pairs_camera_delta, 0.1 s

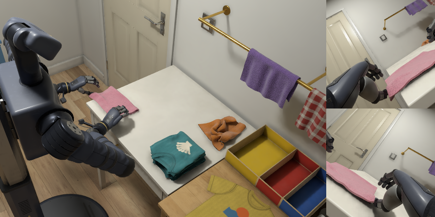R -219 34 1768, 39 3 92, 45 -88 -16, 38, tips 15 20 124, 21 73 125, 4 73 125, -12 74 121, -27 76 109. L -379 -106 1906, 68 29 68, -61 74 29, 38, tips 15 -20 124, 21 -73 126, 4 -73 125, -13 -74 121, -28 -76 109. Base. Camera 2095, 6 -72 -69

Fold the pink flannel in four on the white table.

R: position x=+8 y=+9 z=-10 rotation rx=-0.4 ry=-0.2 rz=+0.2 thumb thumb_x=-1 thumb_y=+0 thumb_z=+0 index index_x=+0 index_y=+0 index_z=+0 middle middle_x=+0 middle_y=+0 middle_z=+0 ring ring_x=+0 ring_y=+0 ring_z=+0 little little_x=+0 little_y=+0 little_z=+0 | L: position x=-10 y=-8 z=+6 rotation rx=+0.0 ry=+0.1 rz=+0.1 grip=-1 thumb thumb_x=+0 thumb_y=+0 thumb_z=+0 index index_x=+0 index_y=-1 index_z=+0 middle middle_x=+0 middle_y=+0 middle_z=+0 ring ring_x=+0 ring_y=+0 ring_z=+0 little little_x=+0 little_y=+0 little_z=-1 | base forward=+0 left=+0 turn_left=+0.0
